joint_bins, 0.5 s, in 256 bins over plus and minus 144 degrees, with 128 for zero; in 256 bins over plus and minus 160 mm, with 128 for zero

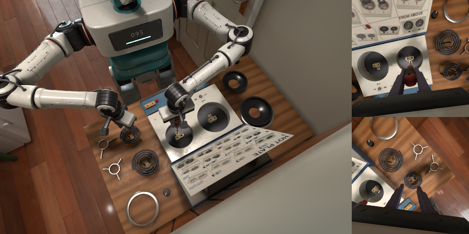R joints 109 44 -104 115 -78 83 -66, 400 -170 972, -1 0 -100, -71 -71 0, 45. L joints 99 19 -97 92 99 -86 -103, 453 43 960, 0 0 -100, 7 -100 0, 32. Torso joints 366. Base. Camera 752 -65 1809, -35 12 -93, 36 93 -1

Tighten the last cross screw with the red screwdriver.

128 128 128 128 128 128 128 91 130 128 125 128 130 131 182 45 128 128 128 128
